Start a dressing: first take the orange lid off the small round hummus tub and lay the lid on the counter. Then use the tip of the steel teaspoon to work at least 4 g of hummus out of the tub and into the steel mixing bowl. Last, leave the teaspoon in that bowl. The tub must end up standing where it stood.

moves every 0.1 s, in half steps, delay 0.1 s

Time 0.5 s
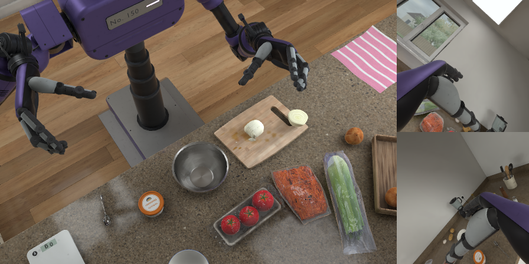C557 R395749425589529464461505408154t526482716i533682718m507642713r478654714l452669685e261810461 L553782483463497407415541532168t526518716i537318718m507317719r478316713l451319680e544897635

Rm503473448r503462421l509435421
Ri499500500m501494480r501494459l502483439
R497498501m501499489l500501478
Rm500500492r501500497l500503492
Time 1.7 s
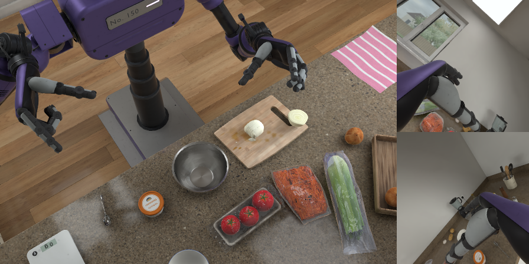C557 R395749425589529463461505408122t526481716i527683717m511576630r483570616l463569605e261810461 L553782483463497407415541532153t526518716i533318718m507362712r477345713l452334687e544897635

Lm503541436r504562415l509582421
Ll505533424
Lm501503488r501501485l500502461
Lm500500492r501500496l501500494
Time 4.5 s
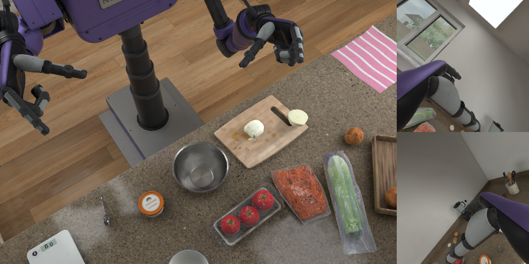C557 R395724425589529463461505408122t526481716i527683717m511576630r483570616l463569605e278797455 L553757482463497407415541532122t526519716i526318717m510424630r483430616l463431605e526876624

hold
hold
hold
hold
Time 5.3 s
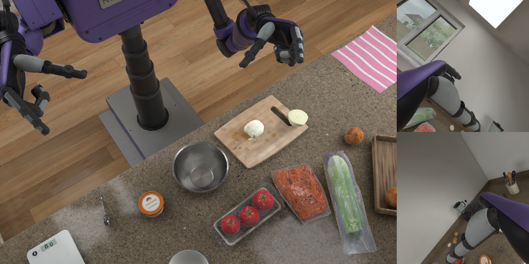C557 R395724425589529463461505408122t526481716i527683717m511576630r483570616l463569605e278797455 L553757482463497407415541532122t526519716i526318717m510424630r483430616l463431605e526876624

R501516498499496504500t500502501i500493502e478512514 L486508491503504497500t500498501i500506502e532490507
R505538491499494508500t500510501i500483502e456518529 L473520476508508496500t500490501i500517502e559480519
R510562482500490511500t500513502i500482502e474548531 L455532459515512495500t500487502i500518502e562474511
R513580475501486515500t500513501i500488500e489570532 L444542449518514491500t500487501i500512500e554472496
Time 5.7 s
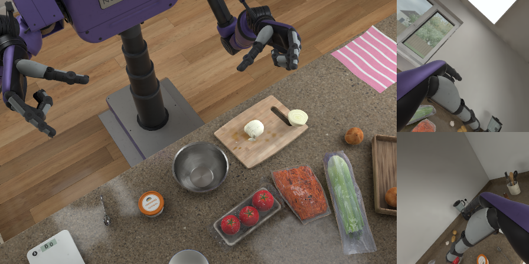C557 R397730423588533466463503407110t526486717i527669720m511576630r483570616l463569605e272797458 L549760479460501409417542537110t526514717i526331720m510424630r483430616l463431605e531875627

R517598470500486517500e489572537 L438552440520516490500i500510500
R517604470500486519500i500496500 L435556437522518491500i500504500
R519606471502486520500i500496500 L433554436523520489500i500504500
R519610471501486522500t499503498i499496500 L430556435523520489500t500497498i500502500
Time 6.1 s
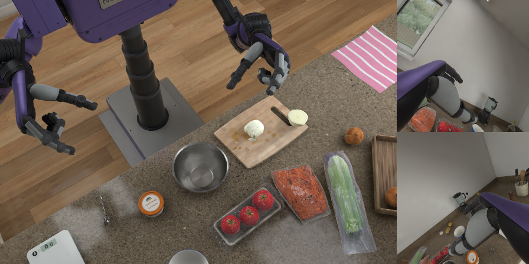C557 R401752417586546478476499403094t527498719i527660720m511576630r483570616l463569605e267810467 L534773466449517416426540553093t527502719i526342720m510424630r483430616l463431605e541870625

R520612467501486522500t500499500 L430558433525520490500t500490500
R519614469501486522500t500508501i500490500m500500497r500501497l500500498 L429558431525520490500t500495501i500505500m500500499r500500498l500500499
R519612469501486522500t500505500i501500500m500501500r500501500l500499500 L428556432524520487500t500499500i500500499m501500500r500500499
R521612469501486522500t500503500i500502500m500500501 L428558432524518487500t500499500i500501500
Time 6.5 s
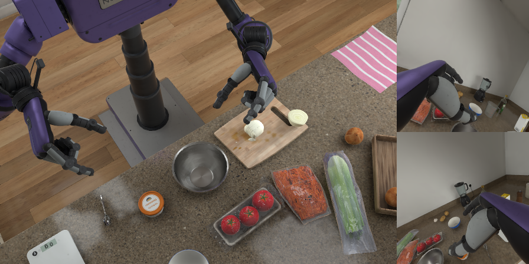C557 R406777411579560490490497401086t526502718i526652720m511576628r483570614l463569604e263818474 L518787451439535429438535571085t527496718i527346720m510424629r483430615l463431604e549861616

R521612469499486521500t500501499r500500501l501500501 L431558431523516489500t500488500i500509500m500500497r500499497l501500497
R521614469499486521500t500502500i500497500l501500500 L427556430523518489500t500497499i500499500m499500500r500500501l501500501
R521612469499486521500t500511501i500488501m500500495r500500496l501501496 L427556430523518489500t500499500m500500501
R522612467499486521500t500502500i500501500m500501500r499500500l500501500 L429556431524516487500l500500502
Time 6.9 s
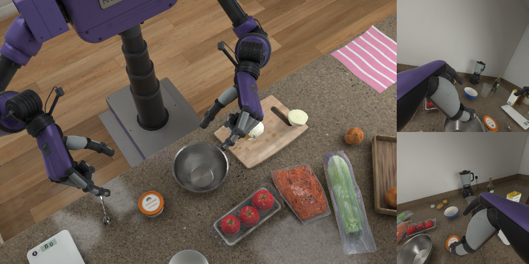C557 R411803404569573501504497400084t526505718i526655720m511576630r483571615l463568604e262820476 L502801437433551447453526585078t527490718i527348719m510424629r483430615l463432603e552851602

R523606472500488519500m500500501r500500501l500500501 L427558430521516488500t500501500
R521600476498490516500 L425556429521516488500
R524590481497492514500 L425558429521514488500
R525584488496494511500 L425554429519512488500
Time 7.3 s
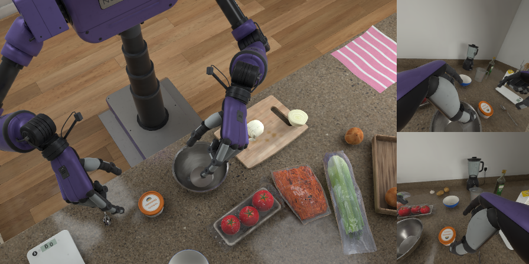C557 R416827398557582510516500401083t526507718i526657720m511576630r483571615l463568604e266822474 L486816422430564468469513594082t527492718i527344719m511424630r483430616l463432604e549839584

R531578496497498508500 L433552438517510487500
R535574504 L442542448515508488500
R533560507 L458528464510504491500
R528546510496502499500 L474516478503500492500
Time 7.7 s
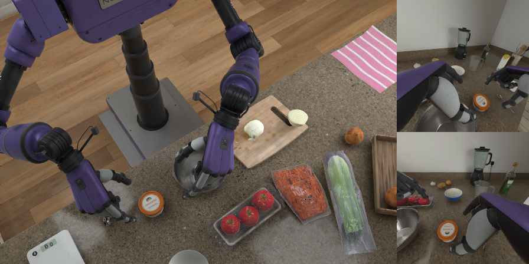C557 R423844397552585512520501402084t526507718i526657720m511576630r483571615l463568604e273829474 L472827410432573488482500598082t527492718i527344719m511424630r483430616l463431604e539826566

R514526507 L487506493
hold
hold
hold
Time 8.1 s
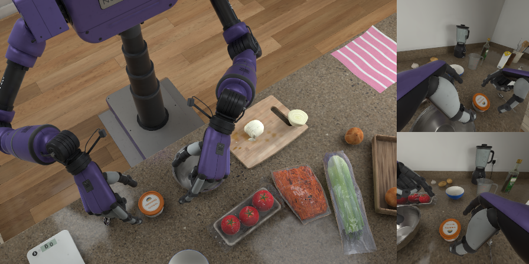C557 R426849398552585510519500402084t526507718i526657720m511576630r483571615l463568604e275833475 L471829409434574488482500598082t527492718i527344719m511424630r483430616l463431604e536823562

R499498502
L497500501502500501500
hold
L497496501500500500500
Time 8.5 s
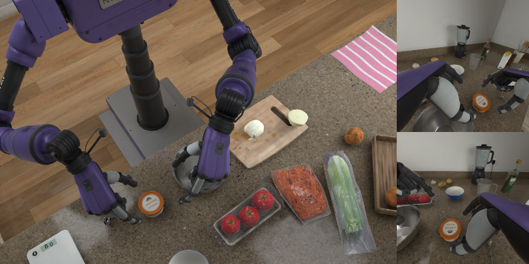C557 R426849398552585510519500402084t526507718i526657720m511576630r483571615l463568604e276833475 L470829408434574487481500598082t527492718i527344719m511424630r483430616l463431604e536824563

R497496503
hold
L499498504
hold
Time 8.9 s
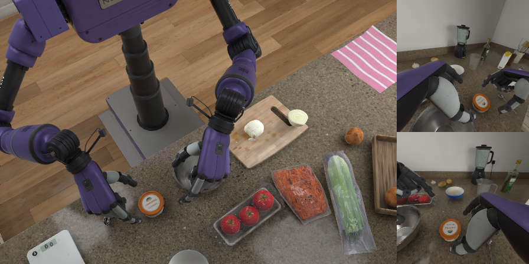C557 R426849398552585510519500402084t526507718i526657720m511576630r483571615l463568604e275833475 L470829408434574487481500598082t527492718i527344719m511424630r483430616l463431604e536824562

R504504501
R515522505t500505500i500495500m500500499r500500499l501500499e535514491
R526538509t500501500i500499500m500500501r499500500l501500500
R529544508499500502500t500504500i500496500m501500500
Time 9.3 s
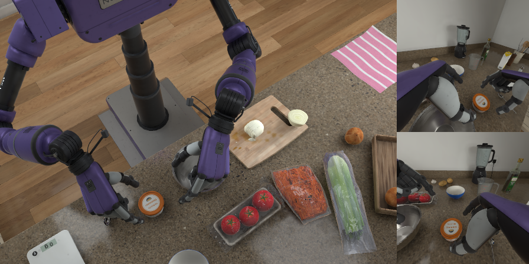C557 R428852399552585510519500402080t526509718i526654720m511576629r483571615l463568604e276834475 L470829408434574487481500598082t527492718i527344719m511424630r483430616l463431604e536824563

R526542509t500513500i500488500m500500496r500500496l500501497
R523534508t500501500i500499500m500501500r500500501l501500500
R518530508t500499500i500502500m500500501r500500501l500500501
R516528508
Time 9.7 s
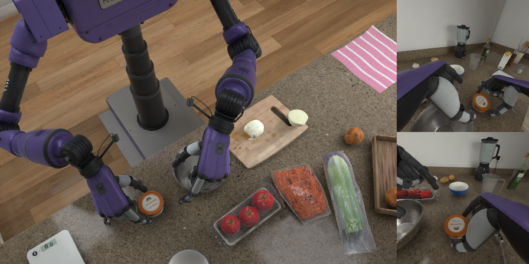C557 R434861400551585511520500402072t526515718i526649720m511576628r483570614l463568603e282838476 L470829408434574487481500598082t527492718i527344719m511424630r483430616l463431604e536824563

R513524507t500498500
R507510505
hold
hold
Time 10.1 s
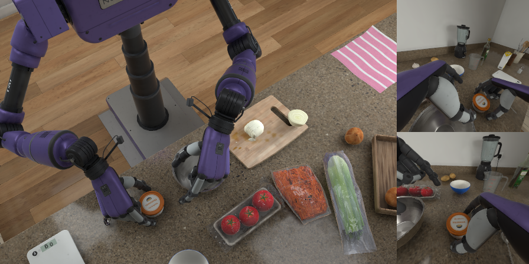C557 R436865400551585510519500402076t526512718i526652720m511576629r483571615l462568605e284841477 L470829408434574487481500598082t527492718i527344719m511424630r483430616l463431604e536824562

Rt500504500i500496500
hold
Rt500504500i500496500
Rt500504500i500495500
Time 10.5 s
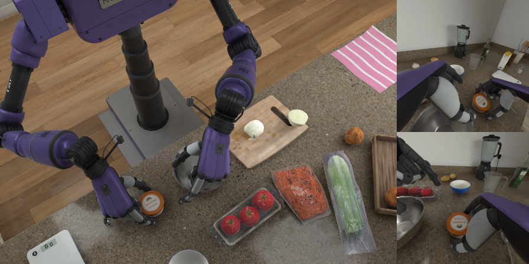C557 R436865400551585510519500402072t526514718i526649720m511576630r483571615l462568605e284842477 L470829408434574487481500598082t527492718i527344719m511424630r483430616l463431604e536824562

Rt500504500
Ri500495500
Rt500504500i500495500
Rt500504500i500495500
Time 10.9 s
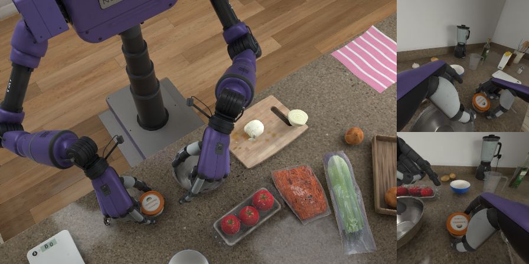C557 R436865400551585510519500402065t526518718i526643720m511576630r483571615l462568605e284842477 L470829408434574487481500598082t527492718i527344719m511424630r483430616l463431604e536824562

Rt500504500i500495500
Rt500504500i500495500
Rt500504500i500495500
Rt500504500i500499500
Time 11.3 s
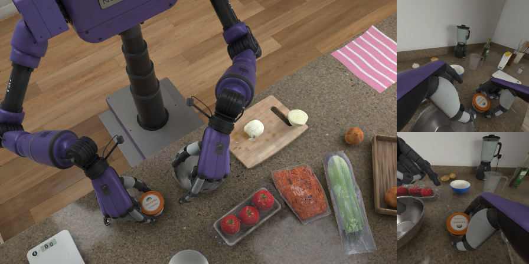C557 R436865400551585510519500402057t527523718i526637720m511576630r483571615l462568605e284842477 L470829408434574487481500598082t527492718i527344719m511424630r483430616l463431604e536824562

Rt500504500
Rt500504500i500501500
Rt500504500
Rt500501500i500498500
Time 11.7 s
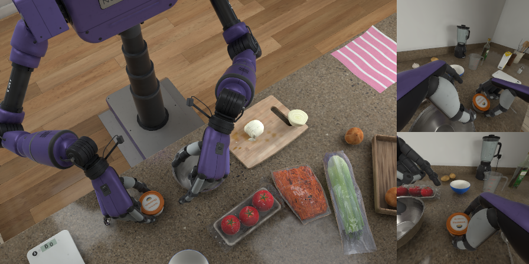C557 R436865400551585510519500402053t527528718i526637720m511576630r483571615l462568605e284842477 L470829408434574487481500598082t527492718i527344719m511424630r483430616l463431604e536824562

Rt500509499i501489499m500500497r500500497l501500497
Rt501518498i502481498m500499494r500500495l501501495
Rt501523497i502477497r500500495l502501495
Ri502479497m500500494r500500495l501501496
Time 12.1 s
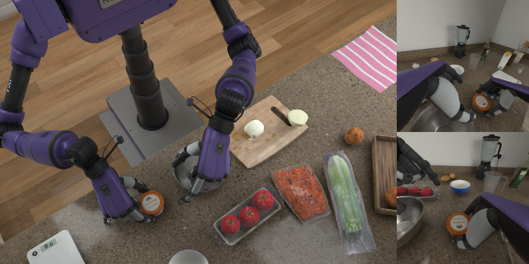C557 R436865400551585510519500402049t527530718i527634719m511576625r483571612l463569601e284842477 L470829408434574487481500598082t527492718i527344719m511424630r483430616l463431604e536824562

Rt501524496i502477496m500500494r500501495l501501496
Rm500500494r500501495l501501496
Rm500500495r500501495l501501496
Rm500500495r500501495l500501496
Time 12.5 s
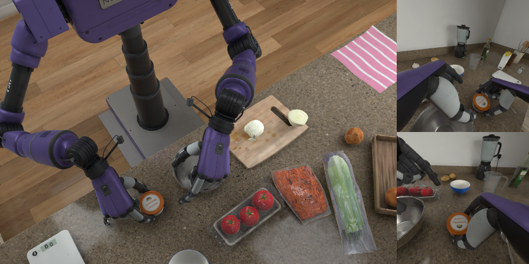C557 R436865401551585510519500402047t526531718i526634719m511576618r483571606l463571596e284842477 L470829408434574487481500598082t527492718i527344719m511424630r483430616l463431604e536824562

Rm500500495r499501495l500501496
Rm500501496r499501496l500501496
R496496499m500502497r499502497l500501497
hold
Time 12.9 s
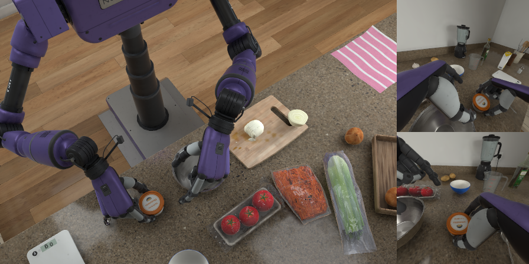C557 R436865401551585510519500402047t526531718i526634719m511576612r483572600l462572590e284842477 L470829408434574487481500598082t527492718i527344719m511424630r483430616l463431604e536824562

R497496501m500502498r500503498l500501499
hold
hold
R499478504
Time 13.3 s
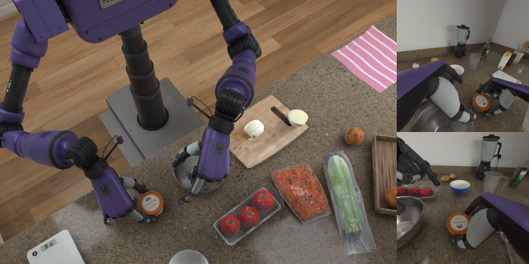C557 R436865400551585510519500402048t526531718i526634719m511579610r483575598l461573589e284841477 L470829408434574487481500598082t527492718i527344719m511424630r483430616l463431604e536824562

R499454504
R499432502
R499424502500500500500
R499422504
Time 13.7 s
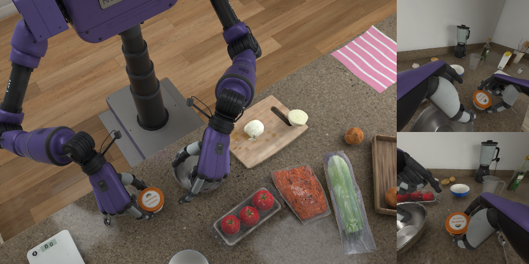C557 R436855400552585510519500402047t526532717i526633719m511579610r483575598l461573589e285839475 L470829408434574487481500598082t527492718i527344719m511424630r483430616l463431604e536824562

R500422506
R502432507e533478467
R501444509e529482472
R500466506503498499500e526492481
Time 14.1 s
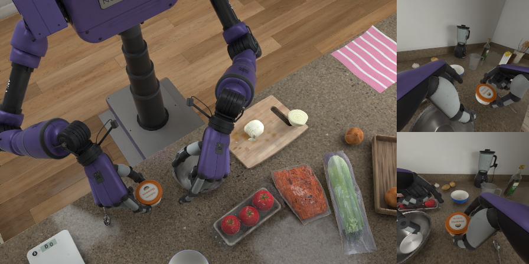C557 R437840401552585509518499402047t526532717i526633719m511579610r483575598l461573589e287834469 L470829408434574487481500598082t527492718i527344719m511424630r483430616l463431604e536824562

Re520500490
R497498501
hold
Lt500497500i500504500
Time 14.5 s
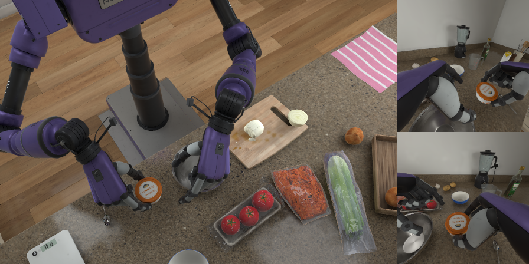C557 R437837402552585511519501402047t526532717i526633719m511579610r483575598l461573589e288832468 L470829408434574487481500598082t527492718i527344719m511424630r483430616l463431604e536824562

L481498500t500496500i500505500m500500499r500500499l500500499
L460502494t500498500i500503500m499500500l501500500e488480481
Rt503521497 L440506490t500495500i500506500m500500499l501500499e497464478
L438504489t500499500i499500500m500500501l501500500e504456476
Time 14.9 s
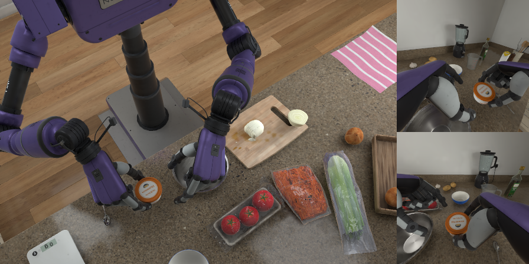C557 R437837402552585510519500402047t526532717i526633719m511579610r483575598l461573589e288832468 L465830407434574488482500598077t527489718i527349719m511424630r483430615l463431604e535823561

L448500492i500499500e495466477
L458500494e491474482
L461500495e495472483
L465498496e498468482
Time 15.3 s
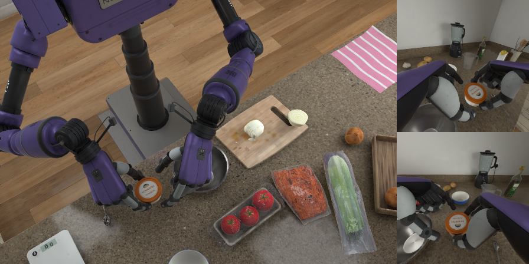C557 R437837402552585510519500402047t527532718i526633719m511579610r483575598l461573589e288832468 L454831405434574488482500598076t527488718i526349719m511424630r483430615l463432604e536816558

L467498497e498466482
L470498496e491474484
L479498499
hold
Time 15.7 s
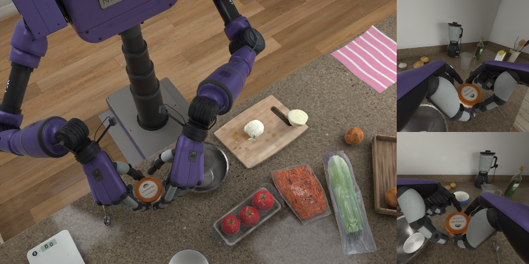C557 R437837402552585510519500402047t527532718i526633719m511579610r483575598l461573589e288832468 L447832404434574488482500598076t527488718i527349719m511424630r483430615l463432604e537809556

hold
Lt500498500i500504500
Lt500495500i500506500
Li500506500
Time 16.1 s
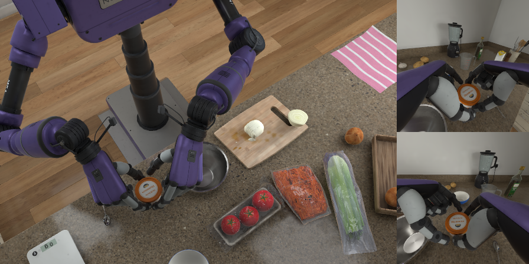C557 R437837402552585511519500402047t527532718i526633719m511579610r483575598l461573589e288832468 L447832404434574487481500598074t527487718i527351719m511424630r483430615l463432604e537809556

Lt500495500i500506500
Lt500496500i500506500
Lt500496500i500505500
Lt500496500i500501500
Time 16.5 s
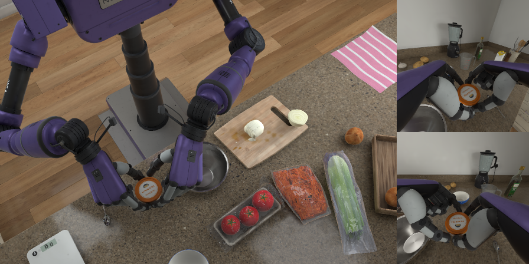C557 R437837402552585511519500402047t527532718i526632719m511579610r483575598l461573589e288832468 L447832404434574487481500598064t527481718i527358719m511424630r483430615l463432604e537810556

Lt500496500i500499500
Lt500496500
Lt500496500
Lt500496500
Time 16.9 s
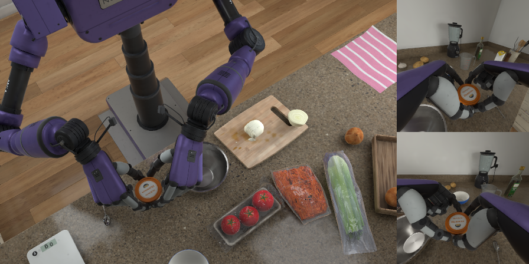C557 R437837402552585511519500402047t527532718i526632719m511579610r483575598l461573589e288832468 L446832404434574487481500598061t527477718i526357719m511424630r483430615l463432604e537810556

Lt500494500i500507500m500500498r499500499l500500499
Lt500486499i501516499m500501494r499499495l500499496
Lt501478497i502523498r500500495l501499495
Lm500500494r500500495l501499496
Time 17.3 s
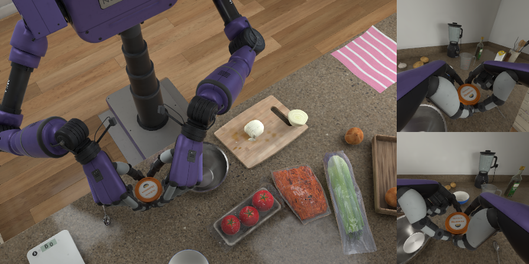C557 R437837402552585511519500402047t527532718i526632719m511579610r483575598l461573589e288832468 L447832404434574487481500598057t527475718i526360719m511424626r482430612l463431601e537810556

Lt501476497i502524498m500500494r500499495l501499496
Lm500500494r500499495l501499496
Li502524497m500500495r500499495l501499496
Lm500500495r500499495l500499496
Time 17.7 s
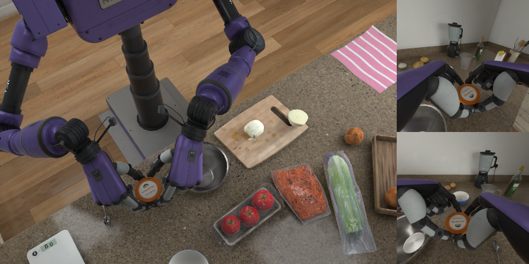C557 R437837402552585511519500402047t527532718i526632719m511579610r483575598l461573589e288832468 L447832404434574487481500598056t526474718i526360720m511424619r483429606l463429596e537810556

Lm500500495r499499495l500499496
Lm500499495r499499495l500499496
hold
L496496505m500498497r500498498l500499498
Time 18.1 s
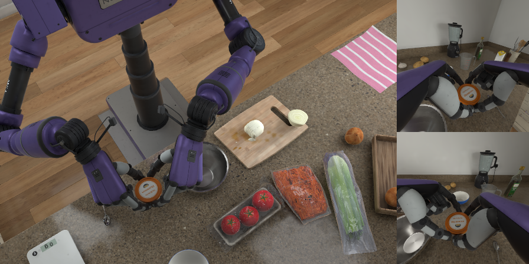C557 R437837402552585510519500402047t527532718i526632719m511579610r483575598l461573589e288832468 L447832403434574487481500598057t526475718i526360719m511423612r483428600l462428591e537810556

hold
L496496505r500497499
hold
Lm500499499r499498499
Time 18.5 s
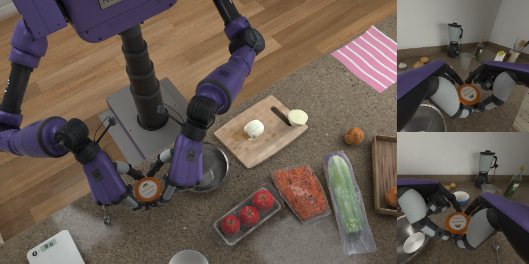C557 R437837402552585510519500402047t527532718i526632719m511579610r483575598l461573589e288832468 L446831404434574487481500598057t526474718i526360719m511422610r483426599l462427589e537810556

L499496504
L499492504
L499486504
L498484506
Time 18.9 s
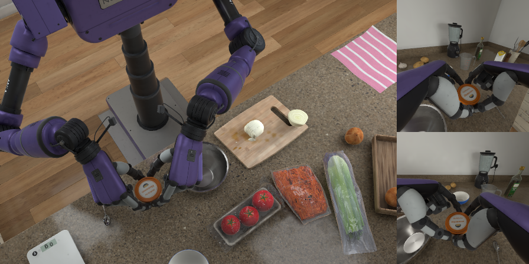C557 R437837402552584510519500402047t527532718i527632719m511579610r483575598l461573589e288832468 L446831404434574487481500598058t526474718i526360719m511421609r482425598l461427589e537809556

L498484506
L499484504
Rt500523496 L499484504
hold
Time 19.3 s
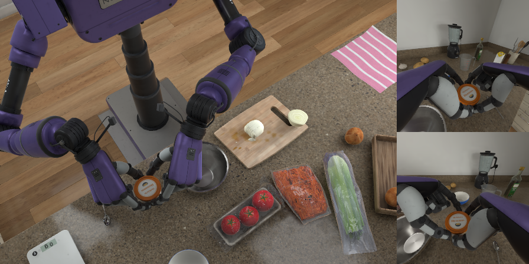C557 R437837402552585510519500402047t528532718i527632719m511579610r483575598l461573589e288832468 L446828404434574487481500598058t526474718i526360719m511421609r482425598l461427589e538809555

hold
L499500502
Lt503476497
L507498505
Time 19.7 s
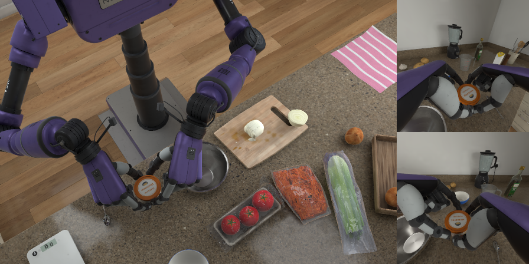C557 R437837402552585511519500402047t527532718i527632719m511579610r483575598l461573589e288832468 L446828404434574487481500598058t526474718i526360719m511421609r482425598l461427589e538808555

L530498511
L554496515
L572496519
R497504501 L576496520
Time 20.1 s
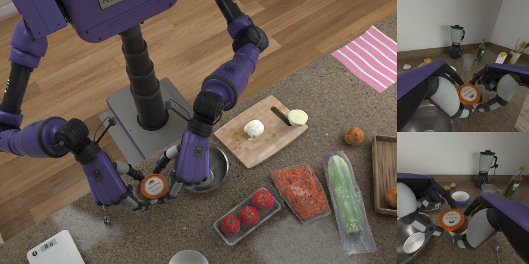C557 R437837402552585511519500402047t527532718i527632719m511579610r483575598l461573589e288832468 L454828405435574486481501598058t527475718i526360719m511421609r482425598l461427589e541809558

R489524496498502499500 L577496523
R486544493 L575496528e535496521
R487558495500500500500 L570498542503500499500
R490562499 L571498557503498497500
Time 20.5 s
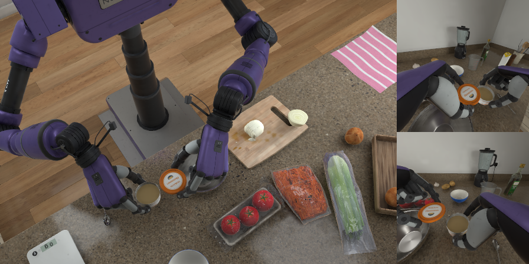C557 R435844401552585510519500402047t527532718i527632719m511579610r483575598l461573589e286834470 L471828410435574486480501598058t527475718i526360719m511421609r482425598l461427589e551810565

R496560501 L581498577504496495500
R497554503498502499500 L591500591504496495500
R499540504 L597502598506498494500e565502574
R497528503 L599506598508500494500e563494573
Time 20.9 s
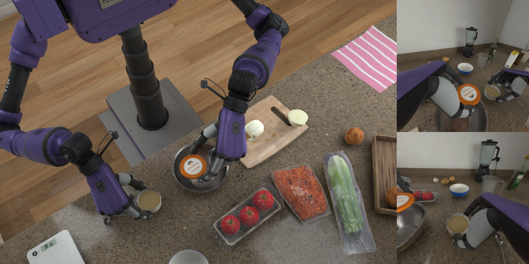C557 R434857400552585511520500402047t527532718i526632719m511579610r483575598l461573589e283838475 L490828426439577482474502597058t527475718i526360719m511421609r482425598l461427589e566814580

R497522503 L600504596508500494500e557492573
R497520501 L599506598510500495500e552492575
R499518502 L601502599510500495500e549488577
R497516503 L601504599510500495500e545486577
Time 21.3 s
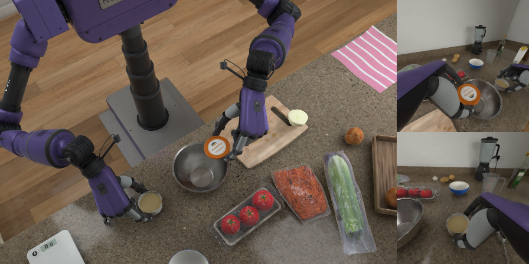C557 R434863400552585510519500402047t527532718i526632719m511579610r483575598l461573589e282840477 L513829447443580480469502595058t527475718i526360719m511421609r482425598l461427589e582814601

R497510503 L599504598508498494500e542484580
Rt501515498i501486499 L599502598508498494500
Rt500503500i500497500 L600504601508498494500
R499496502t500499500i500501500 L601502599508498494500
